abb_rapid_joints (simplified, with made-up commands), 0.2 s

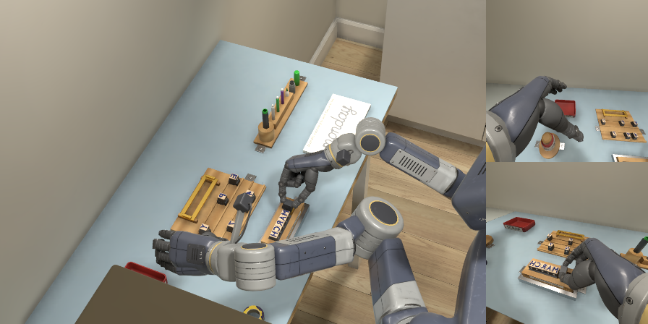R joints 55 35 -57 99 58 -65 16, 537 -140 68, 6 59 -80, 98 11 16, 6, tips 15 31 124, 16 59 126, 7 45 63, -11 42 56, -22 42 51. L joints -45 87 62 109 -43 -92 -10, 559 173 291, 39 -51 -77, -87 -47 -13, 96, tips 15 12 123, 21 -106 124, 4 -106 125, -13 -107 122, -28 -104 102. Torso joints 494. Camera -46 810 1545, 38 -52 -77, -84 -53 -6
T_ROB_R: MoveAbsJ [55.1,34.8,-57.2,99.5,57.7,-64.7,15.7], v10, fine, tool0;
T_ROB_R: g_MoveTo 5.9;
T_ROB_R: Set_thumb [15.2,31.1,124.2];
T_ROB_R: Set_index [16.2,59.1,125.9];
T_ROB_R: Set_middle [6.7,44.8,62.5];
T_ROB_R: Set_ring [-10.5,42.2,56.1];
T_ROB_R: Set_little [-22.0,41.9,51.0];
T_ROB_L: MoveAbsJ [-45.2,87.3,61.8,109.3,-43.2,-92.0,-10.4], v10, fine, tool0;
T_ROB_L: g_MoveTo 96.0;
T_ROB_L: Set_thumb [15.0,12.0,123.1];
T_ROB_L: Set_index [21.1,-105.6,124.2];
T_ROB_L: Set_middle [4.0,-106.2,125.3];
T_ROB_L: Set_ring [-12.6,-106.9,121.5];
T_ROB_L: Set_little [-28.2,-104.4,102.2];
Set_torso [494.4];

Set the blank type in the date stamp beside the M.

T_ROB_R: MoveAbsJ [54.9,34.0,-57.8,99.2,56.5,-64.0,15.2], v20, fine, tool0;
T_ROB_R: g_MoveTo 0.0;
T_ROB_R: Set_thumb [16.1,42.1,120.5];
T_ROB_R: Set_index [17.7,47.7,122.3];
T_ROB_R: Set_middle [6.7,44.8,62.4];
T_ROB_R: Set_ring [-10.3,42.0,56.3];
T_ROB_R: Set_little [-21.3,41.2,51.1];
